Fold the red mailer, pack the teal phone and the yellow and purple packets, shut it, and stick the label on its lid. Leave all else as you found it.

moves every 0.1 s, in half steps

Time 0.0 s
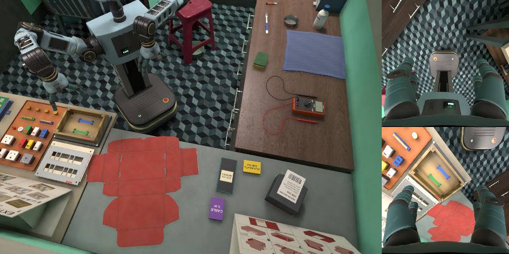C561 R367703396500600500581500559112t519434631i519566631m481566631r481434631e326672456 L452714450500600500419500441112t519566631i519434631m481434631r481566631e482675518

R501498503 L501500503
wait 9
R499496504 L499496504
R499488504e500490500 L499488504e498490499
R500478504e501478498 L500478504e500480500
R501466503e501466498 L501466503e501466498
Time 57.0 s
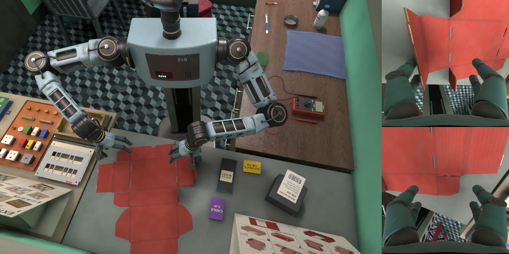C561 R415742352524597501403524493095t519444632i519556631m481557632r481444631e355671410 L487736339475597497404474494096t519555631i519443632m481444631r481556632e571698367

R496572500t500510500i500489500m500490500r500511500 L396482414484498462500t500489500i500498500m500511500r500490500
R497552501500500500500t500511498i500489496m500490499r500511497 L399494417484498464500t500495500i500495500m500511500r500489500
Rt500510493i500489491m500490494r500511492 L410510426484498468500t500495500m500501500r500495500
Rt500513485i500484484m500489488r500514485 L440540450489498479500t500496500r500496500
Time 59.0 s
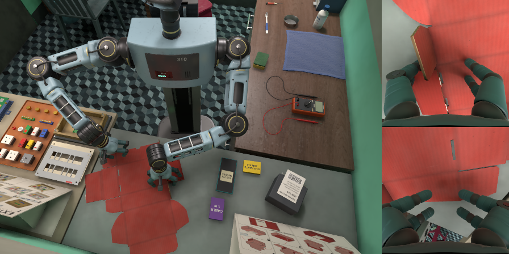C561 R415751352524597501403524493041t519472613i519529613m481528613r481472613e356674407 L466754321500599487400499493069t519543631i519458631m481429626r481548630e537696357

Lm500511504r500493502
Lm500517505r500492502
Lm500522505r500492502
Lm500526505r500491503
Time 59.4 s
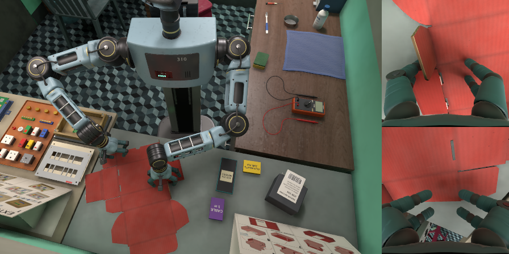C561 R415751352524597501403524494041t519472613i519529613m481528613r481472613e356674407 L466754321499599487400498494069t519543631i519458631m481432627r481548630e537696357

R500498496500498500500 L511514500m500529505r500489503
R499498487500490500500 L529516502m500532504r500488502
R500496478500484500500 L547516505m500534503r500486502e542514507
R502494473500480500500 L560518505m500535501r500484501e556516510
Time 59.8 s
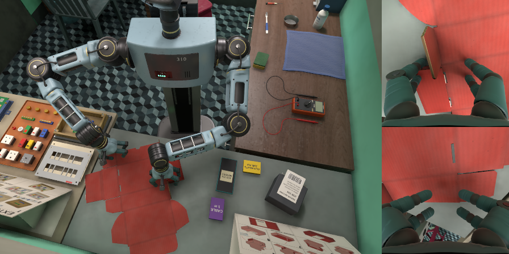C561 R414751350524597502404524489041t519472613i519529613m481528613r481472613e356674406 L469754321501599487400500493069t519543631i519458631m481446629r481548632e540696357

R504494474500480500500 L566520508m500531500r500484501
R502494473500480500500 L567522508m500524500r500486500
R500494477499484502500e507498475 L567522510m500514501
R501496485e504496484 L567522510m500504502r500488499
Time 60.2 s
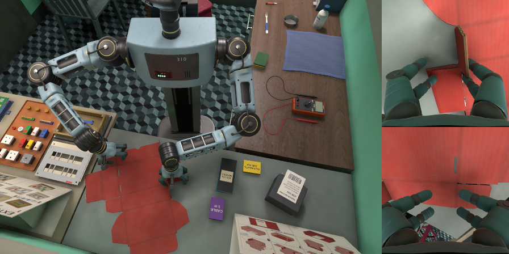C561 R414750346524597505405525479041t519472613i519529613m481528613r481472613e357675402 L478753322501599487400500493069t519543631i519458631m481476628r481543632e550697359

R502496494499494502500 L559520509m500492504
R504498500500498500500 L540518507m500482506
L522518504m500476506r500485500
Lm500470506
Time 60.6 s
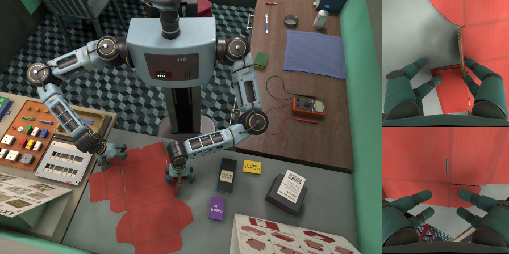C561 R414750345524597505406524476041t519472613i519529613m481528613r481472613e357675401 L485754323500599486400499493070t519543631i519458631m481485627r481545631e556698360

Lm500464505r500485500
Lm500459504r500485500
Lm500456502
Lm500455500r500491499
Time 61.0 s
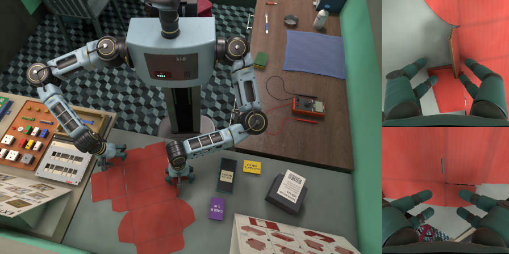C561 R414750345524597505406524476041t519472613i519529613m481528613r481472613e358675401 L484753323501599487400500493070t519543631i519458631m481476629r481536632e555697360

Lm500454498r500495499
Lm500455496r500499499
Lm500465494r500505500
Lm500474495r500510501
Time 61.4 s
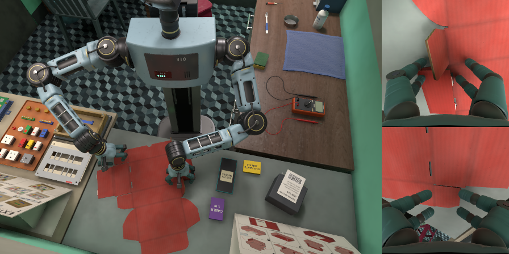C561 R414750345524597505406524476041t519472613i519529613m481528613r481472613e358675400 L485754323502599487400501493070t519543631i519458631m481450630r481528630e555697360

Lm500478496r500514502
R497504501 Lm500480496r500517502
R490510503 Lm500482496r500518501
R486514503499502502500 Lm500483497r500519501
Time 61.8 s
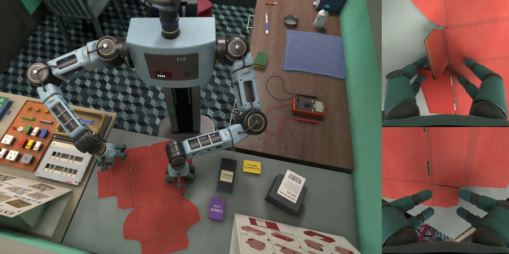C561 R414750345524597505406524476041t519472613i519529613m481528613r481472613e357675401 L485754323502599487400501493070t519543631i519458631m481450631r481533631e555697360

R483516504 Lm500484497r500518500
R484516503 Lm500486498r500516500
R484516503500502500500 Lm500487498r500514499
R489512502 Lm500488498r500509499
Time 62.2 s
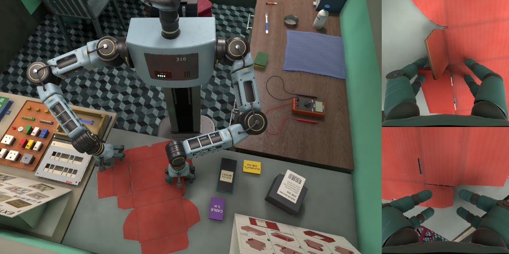C561 R410754346524597505406524477041t519472613i519529613m481528613r481472613e357675402 L485754323502599487400501493070t519543631i519458631m481450631r481549631e555697360

Lm500490499r500505499
Lm500491499r500501500
Lm500492500r500499500
Lm500493500r500497500
Lm500495501r500495501
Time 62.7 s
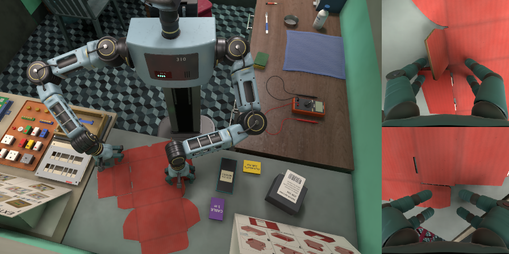C561 R409755346524597505406524478041t519472613i519529613m481528613r481472613e357675403 L485754323503599487400502493070t519543631i519458631m481451630r481552630e554697360

R511498489 Lm500496501r500493501
R530494466 Lm500497501r500491501
R550492442502502501500 Lm500499501r500490501
R562490425 Lm500500501r500488501
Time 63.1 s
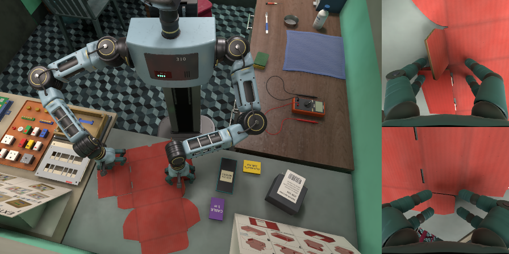C561 R414754340524597505405524478041t519472613i519529613m481528613r481472613e359677398 L485754323503599487400502493070t519543631i519458631m481451631r481550630e555697360

R565492424 Lm500501501r500488501
R560502431 Lm500502502r500487501
R546512445 Lm500504502r500487501
R530526466 Lm500505502r500487501
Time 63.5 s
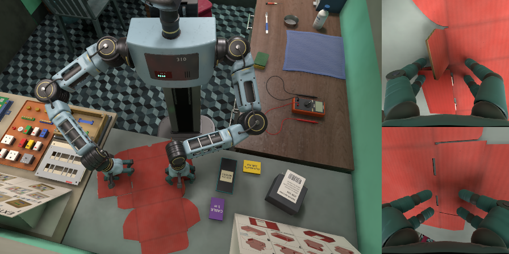C561 R423755329524597506405524479041t519472613i519529613m481528613r481472613e366681386 L485754323502599487400501493070t519543631i519458631m481451631r481546631e555697360

R515530484 L509512504m500506502r500488501
L515492510m500507502r500487501
L525470520m500507502r500488500
L533446532m500506501r500494500
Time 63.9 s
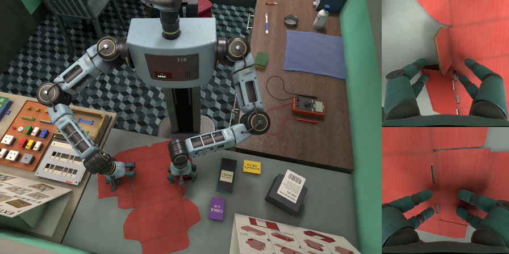C561 R424757327523597506405524479039t519472613i519527612m481527612r481472613e368683384 L487751325502599486400501493070t519543631i519458631m481457632r481535631e557697360

R503504503498500499500m500502501 L537424537r500505500
Ri500502501 L535408532m500501499r500508500
Rm500503501 L525394524m500499499
Ri500502502m500503502 L516384515m500498499
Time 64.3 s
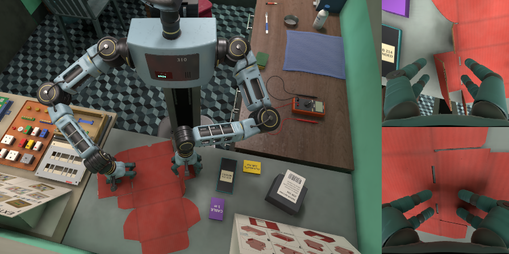C561 R424757327523597505405523479040t519472613i519528612m481527612r481472613e367683384 L492736330501599485400500493070t519543631i519458631m481459632r481541631e564692360

L508392507e504440478
Ri500503502 L505428504r500502500
Rm500503502 L502464501
L502488501
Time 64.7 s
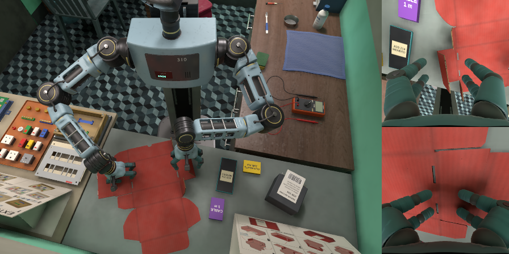C561 R424757327523597505405523479040t519472613i519528612m481528612r481472613e367682384 L493724331501599486400500493070t519543631i519458631m481458631r481543631e565685358

Ri500503502
Rm500504502
L497500501
L464502493500494500500
Ri500503502m500504503 L421502483500488500500e423482471
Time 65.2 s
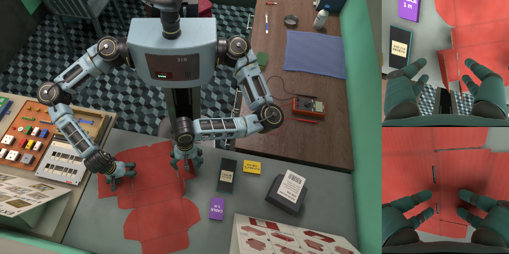C561 R424757328523597505405523479040t519472613i519528612m481528612r481472613e367682384 L493724330501599486400500493070t519543631i519458631m481458631r481543631e563685357

L386504474500482500500e389472465
L371506473500480500500
Ri500503502 L389528477500482500500
L416558484499486502500
